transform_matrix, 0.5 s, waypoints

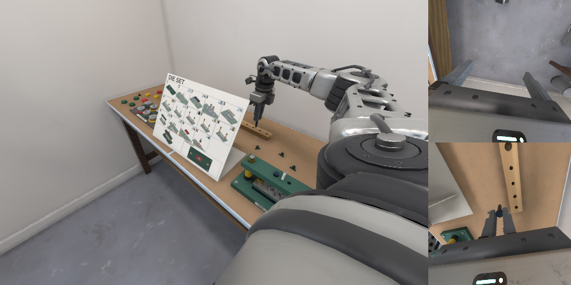R 382 -624 904, 0 -1 -100, 0 -100 1, 14. L 450 187 1143, 0 0 -100, 0 100 0, 110. Base. Head -46 40. Camera 99 -61 1267, 53 -55 -64, -72 -70 0
right matrix: 1.000 -0.001 0.002 0.382 -0.001 -1.000 -0.006 -0.624 0.002 0.006 -1.000 0.904; gripper: 0.014
left matrix: -1.000 -0.002 0.000 0.450 -0.002 1.000 0.000 0.187 0.000 0.000 -1.000 1.143; gripper: 0.110
base: 0.000 0.000 0.000
head: -0.800 0.700

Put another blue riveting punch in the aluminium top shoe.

right matrix: 1.000 -0.001 0.000 0.381 -0.001 -1.000 0.001 -0.593 0.000 -0.001 -1.000 0.918; gripper: 0.000
left matrix: -1.000 -0.002 0.000 0.450 -0.002 1.000 -0.001 0.187 0.000 -0.001 -1.000 1.144
head: -0.799 0.700
